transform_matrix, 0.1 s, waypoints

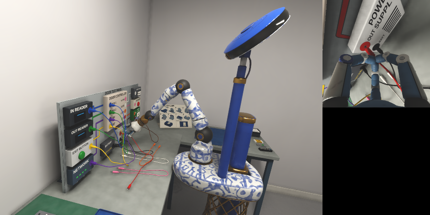R 629 -100 122, 70 1 -71, -71 -2 -70, 0, tips 0 -9 132, 7 1 134, -7 1 134. Base. Camera 137 1055 663, 19 -95 -24, -97 -22 8
matrix: 0.022 -0.710 0.703 0.629 -1.000 -0.017 0.014 -0.100 0.002 -0.704 -0.711 0.122; gripper: 0.000; thumb: 0.000 -0.009 0.132; index: 0.007 0.001 0.134; middle: -0.007 0.001 0.134
base: 0.000 0.000 0.000

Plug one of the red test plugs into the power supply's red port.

matrix: 0.019 -0.723 0.690 0.632 -1.000 -0.015 0.013 -0.099 0.001 -0.690 -0.723 0.119; gripper: 0.004; thumb: 0.000 0.001 0.124; index: -0.012 -0.007 0.117; middle: 0.013 -0.007 0.117
